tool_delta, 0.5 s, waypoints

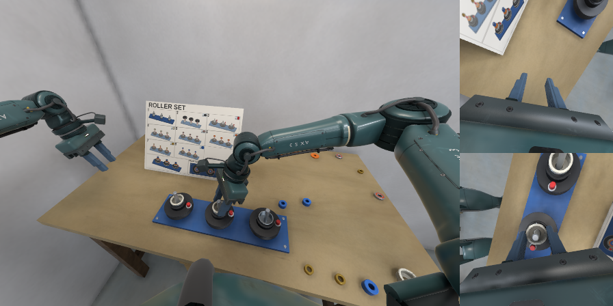R -31 404 266, -33 94 -11, -31 0 95, 40. L -416 345 388, 28 96 2, 7 0 -100, 38. Base. Camera 491, 0 61 79, 100 0 0

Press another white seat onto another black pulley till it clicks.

R501500499500500500515 L500500500500500500500 B500500500
